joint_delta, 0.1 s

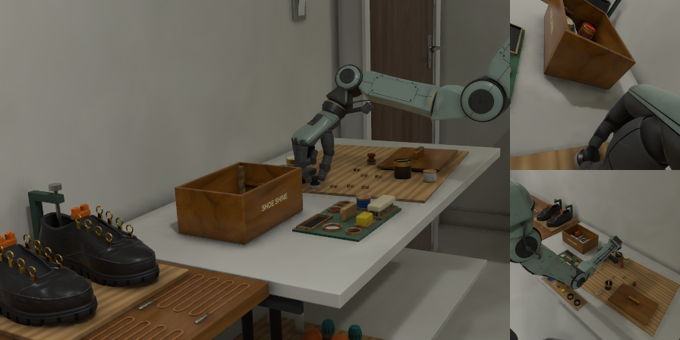R joints 5 27 75 29 -80 -53, 707 56 43, 0 0 -100, 67 75 0, 7, tips 20 38 148, 21 76 149, 8 52 85, -13 49 75. Torso joints 644. Base. Camera 85 1625 481, 44 -87 -24, -90 -44 -5

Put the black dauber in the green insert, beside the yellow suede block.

R494494532496481518493t501509497i501492498m500500496r500500497
